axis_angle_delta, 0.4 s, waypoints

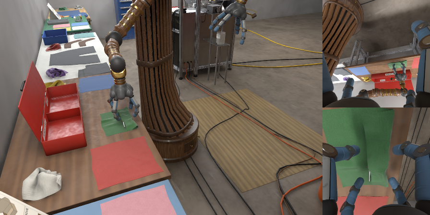R 200 -831 903, 1 1 -100, 99 11 1, 107, tips 0 -63 179, 63 0 179, 0 63 179, -63 0 179. L 561 -263 1240, -29 -18 -94, 94 -22 -25, 195, tips 0 110 179, 146 0 157, 0 -110 179, -146 0 157. Base. Camera 984 -1693 1599, -46 73 -51, 86 51 -3

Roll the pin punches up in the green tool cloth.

right position: -9.2 -2.8 0.8; rotation: 0.79 -0.61 0.00 13.3; gripper: 10.8; thumb: 0.0 0.0 0.0; index: 0.0 0.0 0.0; middle: 0.0 0.0 0.0; ring: 0.0 0.0 0.0
left position: 0.0 0.0 0.0; thumb: 0.0 0.0 0.0; index: 0.0 0.0 0.1
